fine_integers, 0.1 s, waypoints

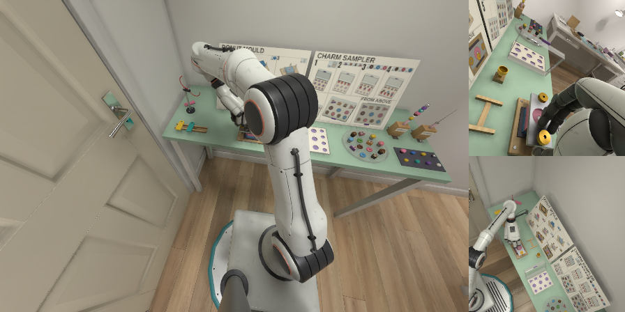R 531 200 72, -3 -6 -100, -40 -92 7, 34, tips 21 39 177, 34 94 178, 9 94 178, -14 58 92, -31 57 82. Base. Camera 11 167 584, 55 7 -83, 13 -99 0
53110,20024,7199,30108,-6257,-217,3384,2082,3872,17657,3379,9366,17792,888,9407,17825,-1411,5803,9153,-3107,5677,8167,0,0,0

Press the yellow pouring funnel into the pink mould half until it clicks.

53153,20025,7213,30114,-6247,-221,3613,2096,3714,17644,3380,9574,17783,888,9602,17726,-1411,5703,9353,-2994,5574,8403,27,-3,-2
